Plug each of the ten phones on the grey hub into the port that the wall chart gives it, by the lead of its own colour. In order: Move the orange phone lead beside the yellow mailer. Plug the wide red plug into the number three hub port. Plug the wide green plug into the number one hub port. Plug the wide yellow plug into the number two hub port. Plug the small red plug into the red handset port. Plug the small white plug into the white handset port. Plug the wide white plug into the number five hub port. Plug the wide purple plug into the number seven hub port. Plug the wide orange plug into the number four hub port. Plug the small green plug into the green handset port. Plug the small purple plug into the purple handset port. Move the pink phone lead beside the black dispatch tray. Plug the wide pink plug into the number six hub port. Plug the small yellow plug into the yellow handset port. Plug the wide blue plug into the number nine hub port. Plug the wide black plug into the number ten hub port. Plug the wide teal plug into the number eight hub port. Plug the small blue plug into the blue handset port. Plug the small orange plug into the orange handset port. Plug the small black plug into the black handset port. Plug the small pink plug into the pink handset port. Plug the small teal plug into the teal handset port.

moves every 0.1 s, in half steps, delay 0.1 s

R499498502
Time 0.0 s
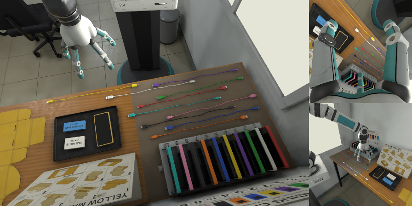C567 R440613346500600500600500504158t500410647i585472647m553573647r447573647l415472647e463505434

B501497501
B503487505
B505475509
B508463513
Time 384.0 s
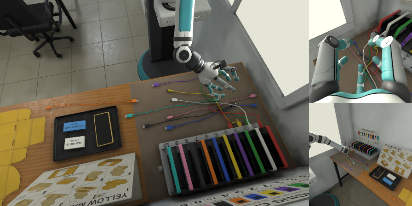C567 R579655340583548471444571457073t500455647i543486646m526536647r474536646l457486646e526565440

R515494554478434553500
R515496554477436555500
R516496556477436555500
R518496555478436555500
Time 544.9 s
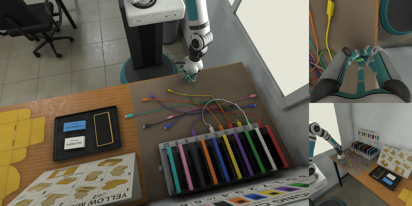C567 R540687367496600494572508569005t500491644i513496644m504505644r492515645l485492645e508546426

R474510480511472493500
R475512481509480494500
R478512487505490497500
R484510492
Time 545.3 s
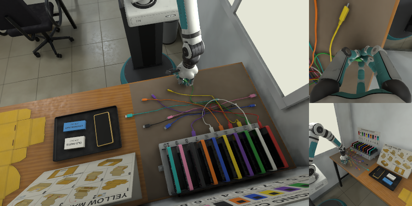C567 R536689363500600500561500579005t500491644i513496644m504505644r493515645l485492645e506548421

R491504496t500501499i498501499m498498498r500495498l503505498
Rt500499500i499500500m499499499r499496499l501504499
Rt500501500
Rt500501500
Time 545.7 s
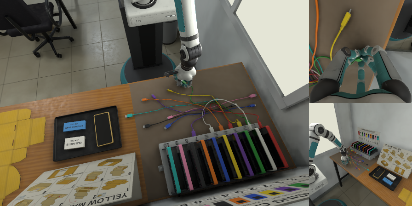C567 R535690362500600500561500579007t500490645i513495644m504506644r492515645l485492645e505549420

Rt500501500i500500499r499496499
Rt500493501i505499501m504505501r496501500l496502500
Rt500482502i516495502m512517503r490510502l486499501
Rt500473502i522493503m518524503r486515502l480497502
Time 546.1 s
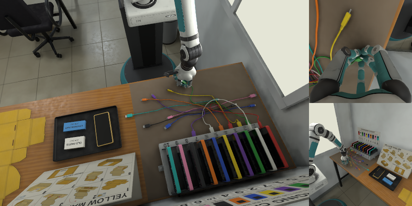C567 R535690362500600500561500579011t500487645i515495644m506508644r491516645l483492645e505549420

Rt500477501i519494502m515521502r487515502l481496501
Rt500484500l489497501
Rt500490500r496504500
Rt500497500r499501500
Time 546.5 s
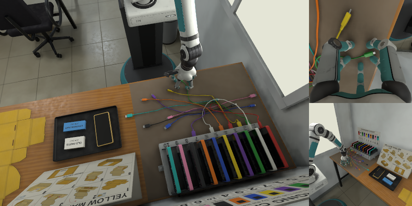C567 R535690362500600500561500579061t500460647i536488647m522530647r478531647l464489647e505549420

Rt500501500m501501500l499499500
hold
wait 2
R499496502i501500500
hold
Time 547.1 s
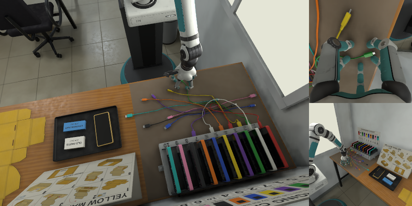C567 R535690362500600500561500579062t500461647i536488647m523531647r477531647l463488647e505549420

R498494500
R498490500
R498486500
R500480500499500496500
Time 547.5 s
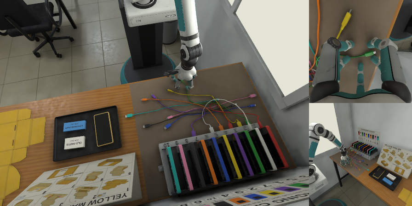C567 R535689362500600500561500579062t500461647i537488647m523531647r477531647l463488647e505548420

R501474496498500490500
R502474493495500489500
R503474495496500491500
R505474495498500490500
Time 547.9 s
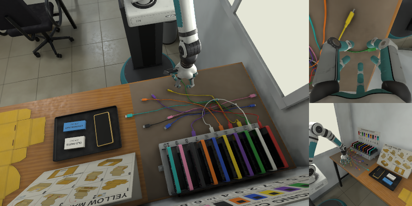C567 R536684361506600498561498579062t500461647i537488647m523531647r477531647l463488647e502545424

R505476495498500490500
R501484498
hold
R498498500500500498500
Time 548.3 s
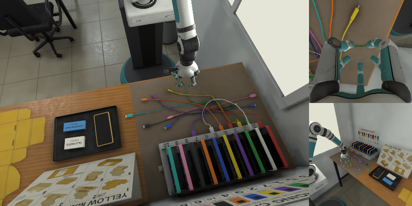C567 R537680360511599497561496579062t500461647i537488647m523531647r477531647l463488647e500544426

hold
hold
hold
R496498507500508500500
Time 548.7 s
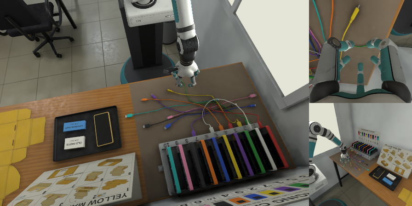C567 R537680360512599496561496579062t500461647i537488647m523531647r477531647l463488647e500544425

R491498513500516500500
R488498517500526500500
R484498520498532500500
R485498524498534500500
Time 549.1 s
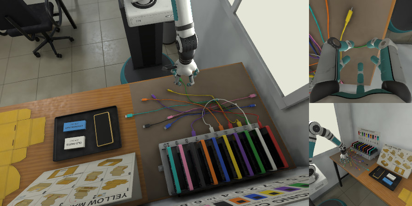C567 R535680363511599495572496569062t500461647i537488647m523531647r477531647l463488647e499542428

R485498522500534500500
R484498520500532500500
R486498520500530500500
R490498517500524500500
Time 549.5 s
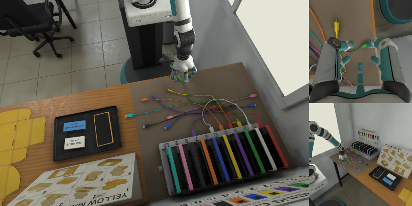C567 R532680367509599492586496552062t500461647i537488647m523531647r477531647l463488647e498540431

R493498512500516500500
R494498508500512500500
R495498505500508500500
hold
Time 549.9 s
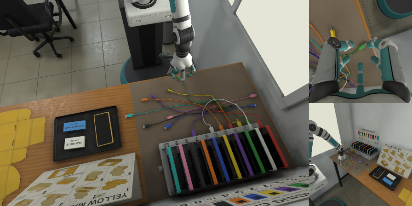C567 R531680369508599491592496539062t500461647i537488647m523531647r477531647l463488647e498539433

R497498503
hold
hold
hold
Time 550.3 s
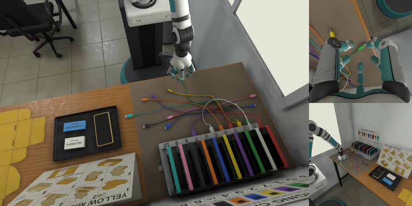C567 R531680369508599490593496537062t500461647i537488647m523531647r477531647l463488647e497539433

R508510490500512500500
R518522481500522500500
R518524481500522500500
R511518487500516498500
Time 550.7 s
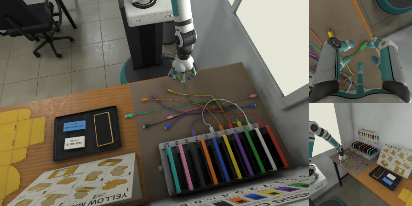C567 R533684367506599490596497528062t500461647i537488647m523531647r477531647l463488647e500541430

R505518495500510498500
R500520500
R498520500
R498516500
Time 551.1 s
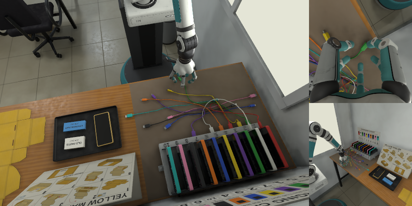C567 R535689365506599490598496522062t500461647i537488646m523531647r477531647l463488647e503544425

R498510500
R498508500
hold
Ri501499502
Rt500502500i503499502m499498500r501498500l502501500
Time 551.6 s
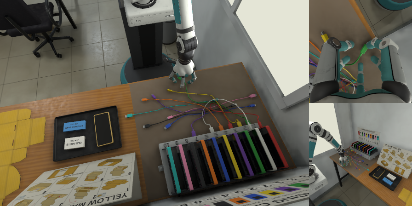C567 R534689366506599490598496522062t500461647i536489645m523531647r477531647l463488647e503545425

R500508498500500500500t500505500m497496500r503495500l505502500
Rt500505500m497496500
R500508498502498501500t500505500m497496500r503495500l505502500
R500508498502498501500t500505500m497496500r504495500l505502500
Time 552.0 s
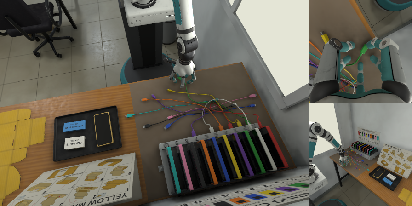C567 R534689365505600492598497521053t500466647i536488645m520528647r480527647l467489647e503545424

R500508498502500501500t500505500m497496500l505502500
R498508500t500505500m497496500r504495500l505502500
R498508500502500500500t500505500m497496500r504495500l505502500
R498508500502500501500t500505500m497496500r504495500l505501500
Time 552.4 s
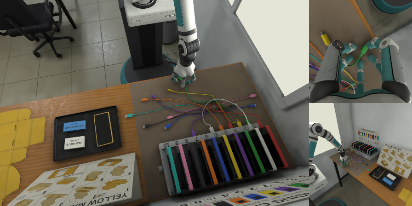C567 R535690365503600495598498522041t500472647i536488645m517523647r483522647l473491647e504546423

R500508498502500501500t500505500m497496500r504495500l505501500
R500508500502498501500t500505500m497496500r504495500l505501500
R498508500t500505500m497496500r504495500l505502500
R498508500500500500500t500505500m497495500r504495500l505502500
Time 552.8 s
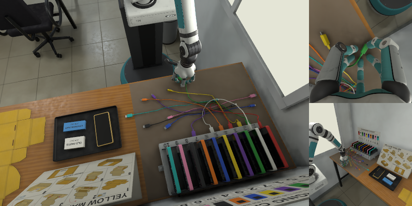C567 R535690365501600499598499522030t500477647i537488645m514520647r487518647l477492647e505547422

R498508500500500500500t500505500m496495500r504495499l505502500
R498508500500500500500t500505500m496495499r504494499l506502499
Rt500505500m496495500r504495500l506502500
Rt500505500m496495500r503495500l505502500
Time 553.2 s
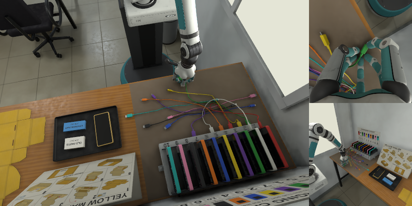C567 R535690365499600501598500522015t500484647i537488645m510514647r492511647l484495647e505548421

Rt500505500m497496500r503495500l505502500
Rt500506500m496495500r504494502l506502500
Rt500500499m496495499r504494501l506502499
Rt500499499m495494500r503495500l507503500
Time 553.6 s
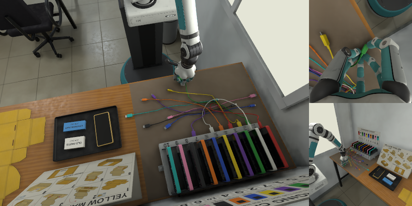C567 R535690365500600500598500522005t500488648i538488646m509509648r496506649l488496648e505548421

Rm493493500r503495498l509503500
Ri501500500m492493499l510504499
Rm492493497l510504497
R495512503l510504496
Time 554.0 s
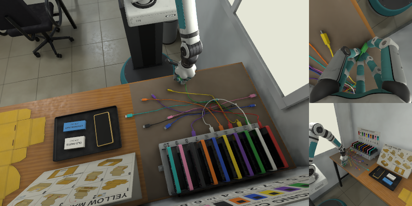C567 R535689365500600499598500522004t500486647i539487647m508506651r496505650l491496651e505547421

R495510503t500504498i495502499m491493495r505493496l510505495
Rt500506497i491503498m489490492r507490494l514506492
R495508503t500507497i490503498m488489492r508489493
Rt500507496i490503497m488488491r509488492l516507490
R497504503i490503498m487488491r509487492l516507491
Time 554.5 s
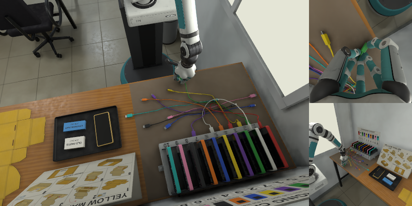C567 R535689365500600499598500521002t500488646i536488646m508505651r497505650l492495651e505547422

R497494503507500504500t500507496i489503497m486486490r510486491l518508490
R499482502512500507500
R500472500515500509500
R500470498517500510500
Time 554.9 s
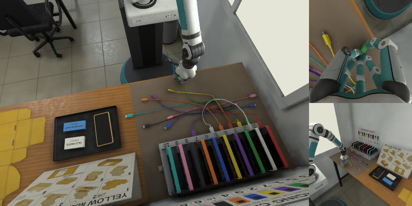C567 R535686365496600507598503521001t500489646i535488646m507504651r497504650l492495651e505548421

R500472498517498510500t500507496r510486491
R500474498515498509500
R498482500509500504500
Rl519509489
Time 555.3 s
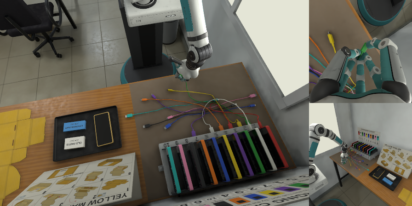C567 R535681365490598518597506522000t500489646i535488646m507504650r497504650l492495651e506550419

hold
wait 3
R498500500
hold
hold
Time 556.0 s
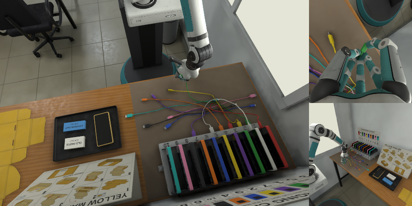C567 R535681365490598518597506522000t500489646i535488646m507504650r497504650l492495651e506550419

hold
R498490500494494499500
R500482498488488495500
R499472496482482492500
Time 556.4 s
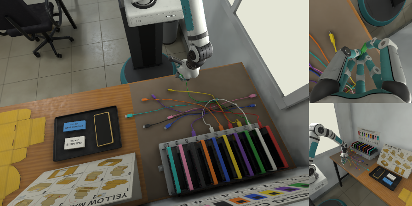C567 R535680364491599513596506526000t500489646i535488646m507504650r497504650l492495651e506548421

R501466494477478491500
R504464491475476490500
R505466486475476490500
R508468482475474492500
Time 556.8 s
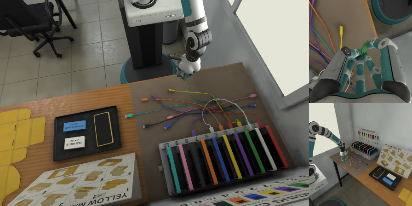C567 R536674362496600497592505540000t500489646i535488646m507504650r497504650l492495651e502543428

R511472479475474492500
R515476478475474492500
R515478476476474494500
R516476473476474494500
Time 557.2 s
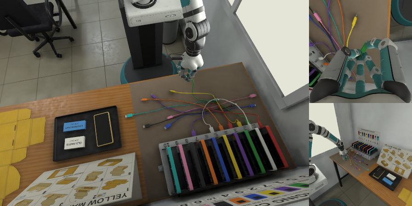C567 R539668356504598478582509556000t500489646i535488646m507504650r497504650l492495651e499539435

R516478473474474494500
R518482473474474494500
R520484472474474496500
R522486472474474496500
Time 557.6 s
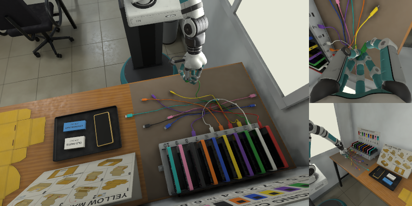C567 R544664349514592462570518569000t500489646i535488646m507504650r497504650l492495651e498537438

R524488471476474496500
R523492470477474498500
R525496469475474498500
R524496473477474498500
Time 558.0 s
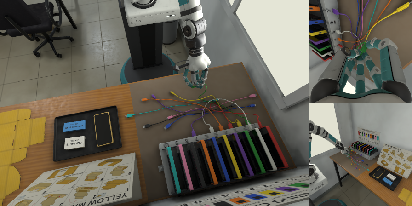C567 R551662341526582449554532578000t500489646i535488646m507504650r497504650l492495651e499538436

R523496478479476499500
R525498475477476499500
R528500470475476498500
R530502470473476498500
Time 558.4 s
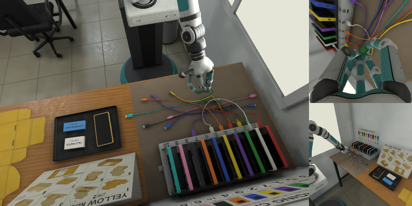C567 R557662336535574443541543581000t500489646i535488646m507504650r497504650l492495651e500540433

R532502470473474498500
R532504471475474498500
R530506472475476498500
R530508472472476497500
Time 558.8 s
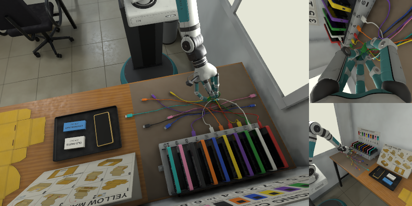C567 R565663329547562438526558577000t500489646i535488646m507504650r497504650l492495651e503544426

R532508471472476497500
R534508471470476497500
R532508471470478497500
R530508472470480495500
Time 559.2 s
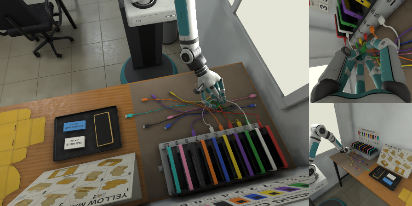C567 R573665322560548435514573567000t500489646i535488646m507504650r497504650l492495651e507551417

R530506472470480495500
R530508470470480495500
R530508470469480493500
R528508470469482493500
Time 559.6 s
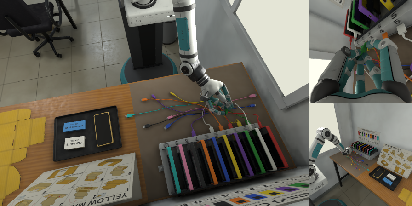C567 R580666315571531437507586550000t500489646i535488646m507504650r497504650l492495651e510561408

R526508471467484492500
R524510471469486491500
R519510470473490492500
R516508473480492493500
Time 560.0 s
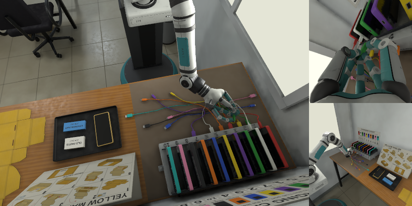C567 R587669308580511440507596528000t500489646i535488646m507504650r497504650l492495651e513577397

R515506478486496495500
R514504480
R510504483
R505502488
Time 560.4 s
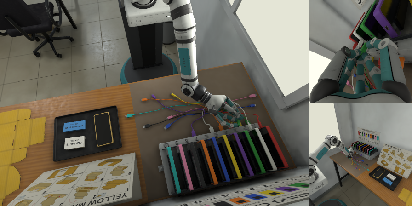C567 R590670303581506442509597522000t500489646i535488646m507504650r497504650l492495651e514583394

hold
hold
hold
hold
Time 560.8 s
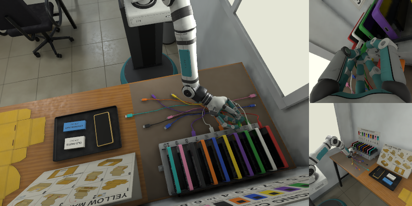C567 R591670302581506441509597523000t500489646i535488646m507504650r497504650l492495651e515584394

hold
hold
R496496501
hold
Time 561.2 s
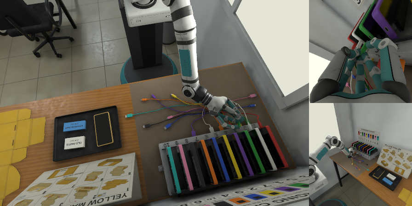C567 R591670302581506441509597523000t500489646i535488646m507504650r497504650l492495651e515584394

R499496502
R499496502
hold
hold
